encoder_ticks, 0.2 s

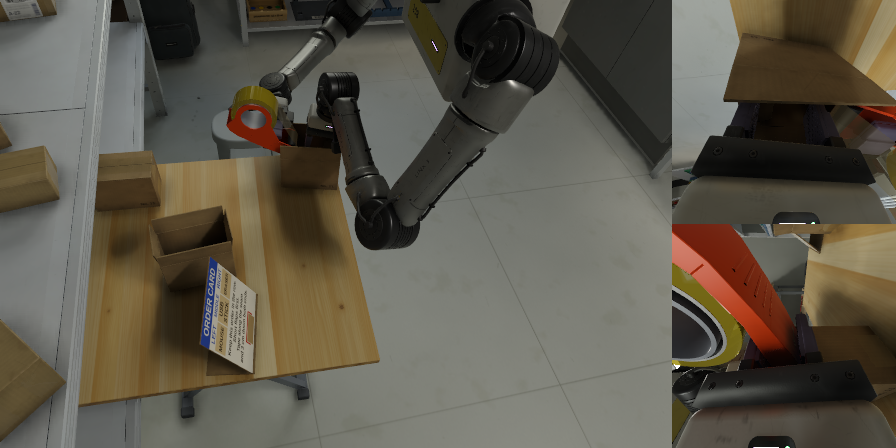R joints 12 35 -49 97 133 -36 154, 396 -55 237, 18 98 -4, 19 -7 -98, 30. L joints 26 13 -75 119 20 -108 -20, 279 -30 226, 17 -3 -98, 96 -20 17, 56. Torso joints 234. Base. Camera 485 826 1079, -18 -57 -80, -98 21 7
2183,2449,1495,3157,3565,1635,3798,30,2343,2193,1191,3404,2279,820,1825,56,234,0,0,2048

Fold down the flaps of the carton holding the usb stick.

2182,2448,1496,3157,3566,1633,3795,0,2343,2193,1191,3405,2279,820,1825,56,234,0,0,2048
